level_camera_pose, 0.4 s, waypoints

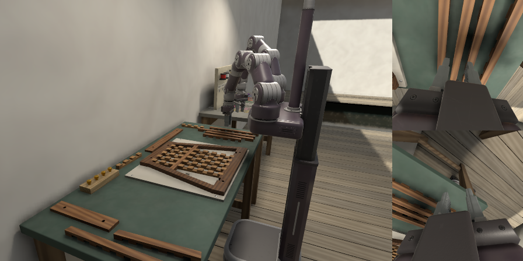R 327 435 1710, 0 100 0, 92 0 39, 34. L 212 470 1491, 0 100 0, 41 0 91, 34. Base. Camera 566, 0 33 94, 100 -1 0
R582609678500600500592500539034 L553617623500600500541500591034 B500500500

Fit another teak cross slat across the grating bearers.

L556635622
